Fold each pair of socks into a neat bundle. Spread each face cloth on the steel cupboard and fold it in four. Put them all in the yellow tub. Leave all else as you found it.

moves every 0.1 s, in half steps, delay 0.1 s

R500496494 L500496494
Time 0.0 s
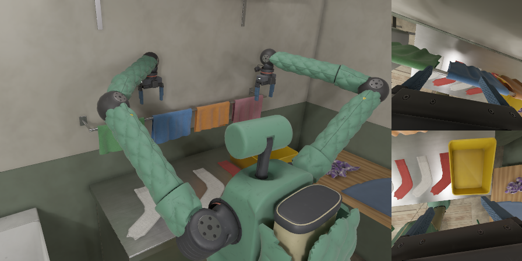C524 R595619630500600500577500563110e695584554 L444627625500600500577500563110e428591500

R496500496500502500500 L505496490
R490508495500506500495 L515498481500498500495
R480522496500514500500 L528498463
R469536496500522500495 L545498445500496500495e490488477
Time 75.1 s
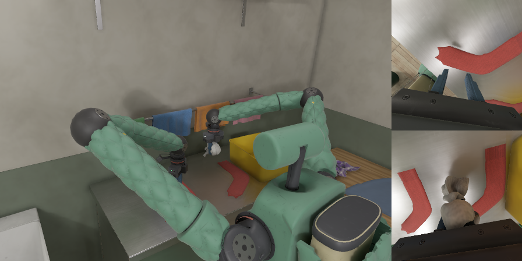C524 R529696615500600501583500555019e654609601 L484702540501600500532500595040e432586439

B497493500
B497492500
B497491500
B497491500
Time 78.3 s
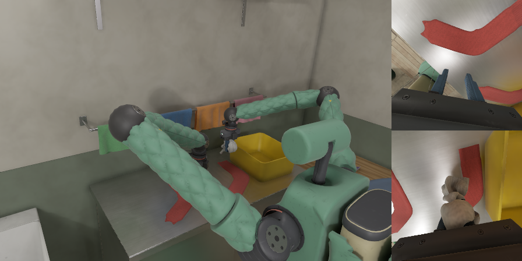C524 R553696624500600500583500555019e678609610 L509702550500600500532500595040e456586448

B498495500
B498496500
B499497500
hold
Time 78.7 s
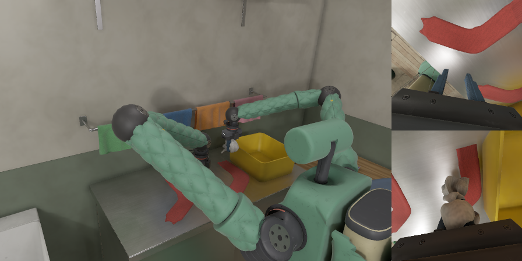C524 R555696625500600500583500555019e680609611 L511702550500600500532500595040e458586449

B499497500
B498494500
B497490500
B496488500
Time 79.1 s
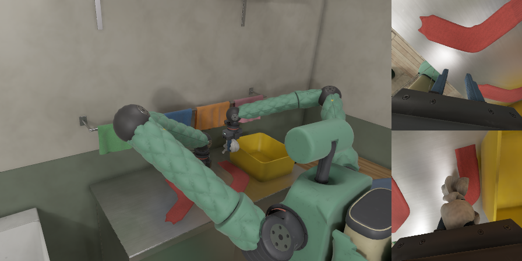C524 R557696626500600500584500555019e684609612 L513702552501600500532500595040e461586450

B495487501
B495488500
B497491500
hold
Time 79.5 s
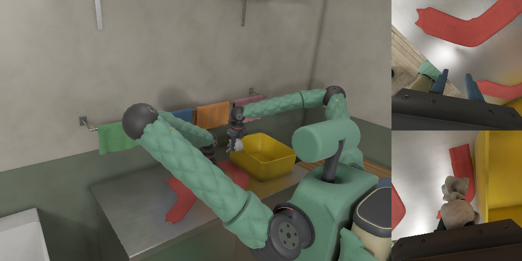C524 R563696627500600501583500555019e687609613 L519702553500600500532500595040e465586451

hold
hold
hold
hold
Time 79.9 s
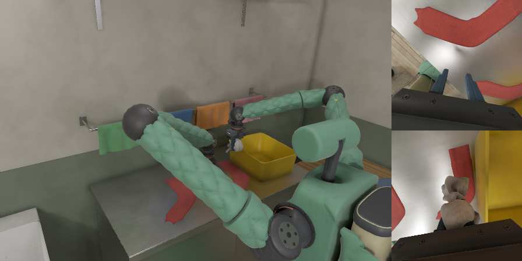C524 R562696628500600500583500555019e688609614 L518703553501600500532500595040e466586452

hold
hold
hold
hold
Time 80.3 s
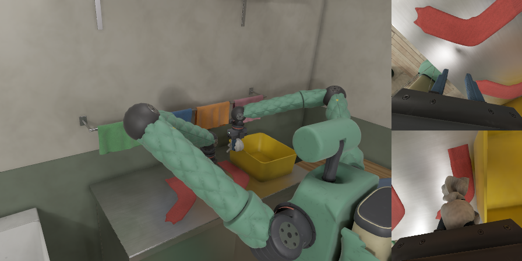C524 R563696628500600500583500555019e688609614 L519702553500600500532500595040e466586452

hold
hold
R510498505 L502500496
R519496515
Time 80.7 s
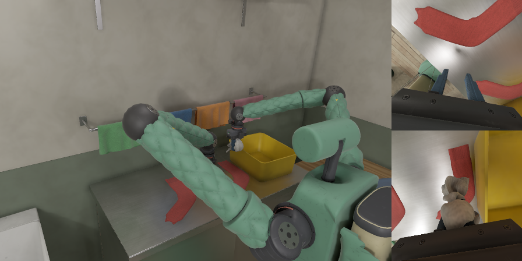C524 R562696628500600500583500555019e688609614 L518702553501600500532500595040e466586452

R533492532500502500500 L500502497
R543488547
R552488556500504500500
R554490556e505528512
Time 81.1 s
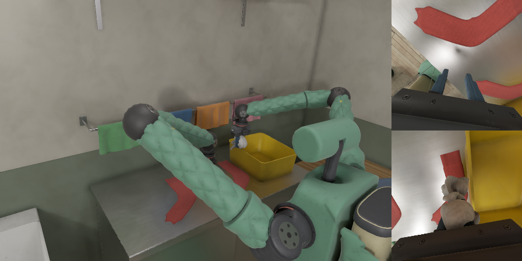C524 R570695636500600500584500554019e694610613 L518703553500600500532500595040e466586452

R554494556500504500500e504530513
R554496556e500526511
R556498557500504500500e497524511
R559498557e497524511
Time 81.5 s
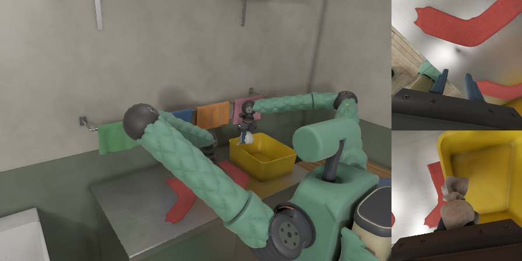C524 R581693649499600500585501552019e704615612 L518703553500600500532500595040e466586452

R559500555501502499500e494522511
R560504553501504499500e492522512
R560506553e490520512
R562508555e490522512
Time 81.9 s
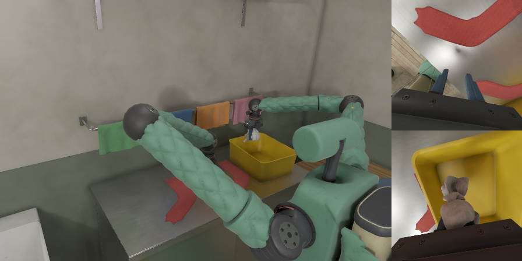C524 R594694662500600500586500551019e712620611 L518702553500600500532500595040e466586452

R557512550500502500500e485520514
R559516549500504500500e484520515
R557524550e481522518
R552532547500504500500
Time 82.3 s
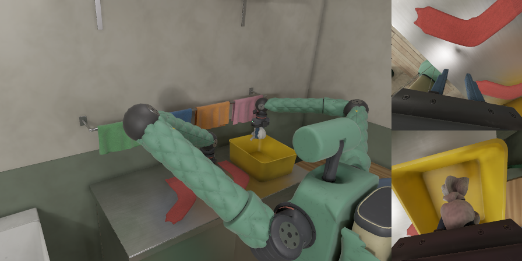C524 R606697674500600500587500549019e719625610 L518702553500600500532500595040e466586451

R535550535
R519568521
R507576510
R504578504e435496530
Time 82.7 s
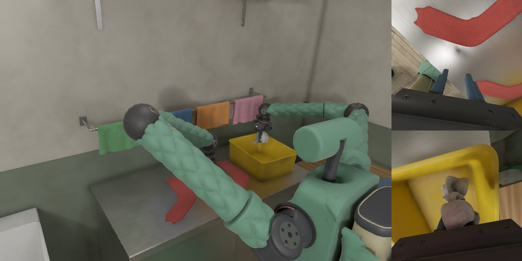C524 R613710682500600500588500548019e721630611 L518703553500600500532500595040e466586451

R503580500e432494530
R501580499e428494531
R502578496e427496533
R503570497
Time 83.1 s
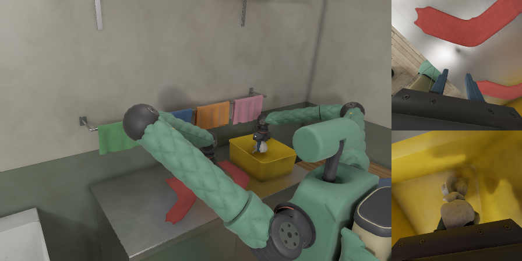C524 R613727682500600500587500548019e717630613 L518702553500600500532500595040e466587451

R503554497
R502534496500502500508
R502514496
R502504496501500499513
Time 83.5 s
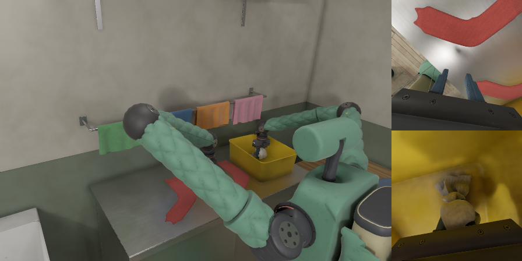C524 R613738682500600500588500548022e713631614 L518703553500600500532500595040e466586452

R503498497
R503498497500500500518
R503498497
hold
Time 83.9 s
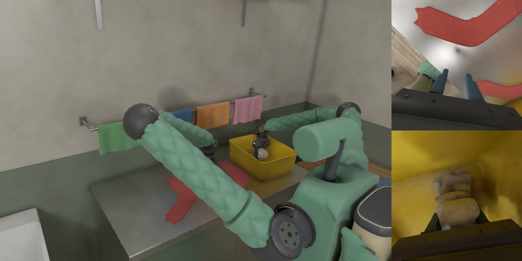C524 R613738682500600500588500548053e713631615 L518703553500600500532500595040e466586452

hold
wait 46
R503498497500500500517
hold
hold
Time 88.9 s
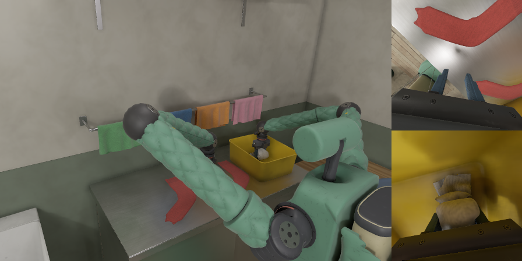C524 R613738682500600500588500548070e713631615 L518703553500600500532500595040e466586452

hold
R502498496501500499518
hold
hold
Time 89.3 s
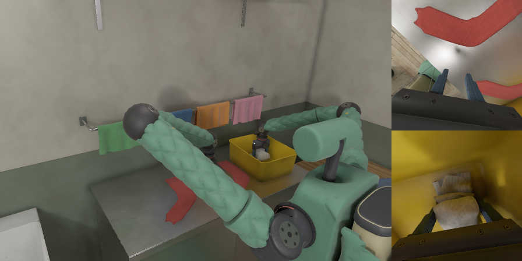C524 R613738682500600500588500548088e713631615 L518703553500600500532500595040e466586452

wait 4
R503498497
R504498499
R506498497
hold
R503498497
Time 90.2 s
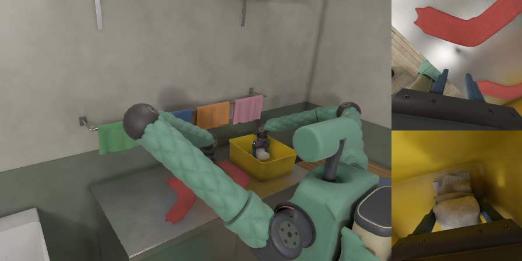C524 R613738683500600500588500548088e713631615 L518703553500600500532500595040e466586452

hold
R501496499500500500504
R500486497
R499470496500502500504
R497446494
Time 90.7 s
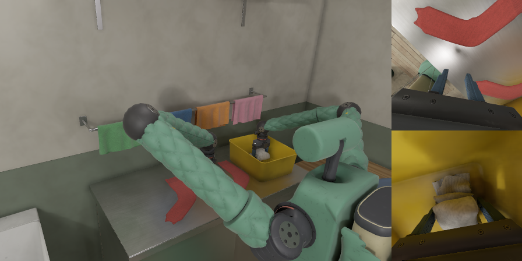C524 R613737683500600500588500548092e713631614 L518703553500600500532500595040e466586452

R499424493500500500497
R499412490
R502410487500500500493
R505408485
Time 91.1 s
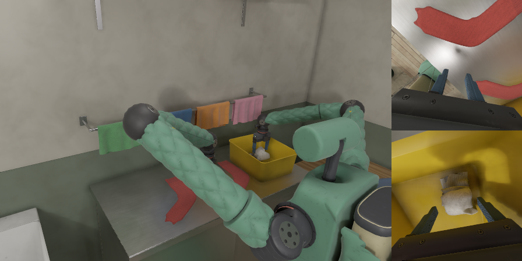C524 R612723682500600500588500548093e716626612 L518703553500600500532500595040e466586451

R509412481499502499493
R515414469
R523420460500500500494e497490497
R530428450
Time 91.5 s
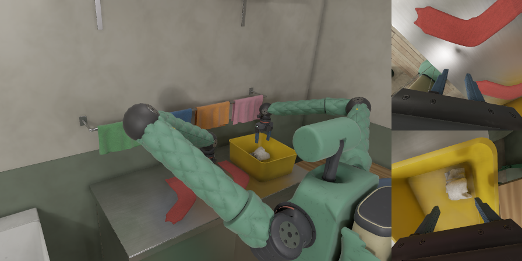C524 R614704678500600500588500547082e722621607 L518703553501600500532500595040e466586452

R535434441499500499493
R539444436
R541450432499502499496
R545458431500506500500
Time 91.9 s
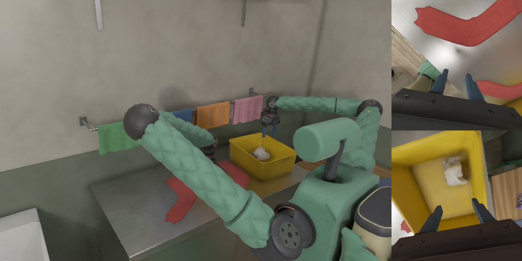C524 R621690667500600500588500548069e734624601 L518702553500600500532500595040e466586451

R551464431499510499495e527524488 L500500497
R555472430497512500500
R552480436497510500500
R542488451499508499500
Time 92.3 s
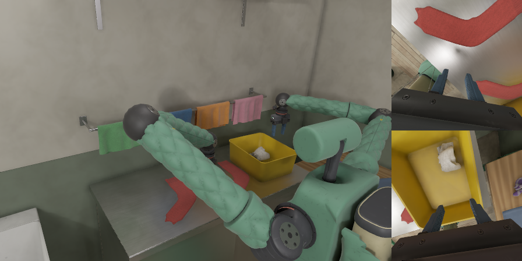C524 R631682653499600500591500542060e748635594 L518702553501600500532500595040e466587451

R527494467
R513498482499502499500
hold
hold
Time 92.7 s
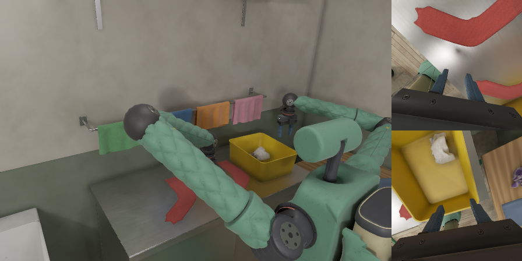C524 R637681646500600500592500539060e754643591 L518702553500600500532500595040e465587451

hold
hold
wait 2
R503500494500502500500
R504500496
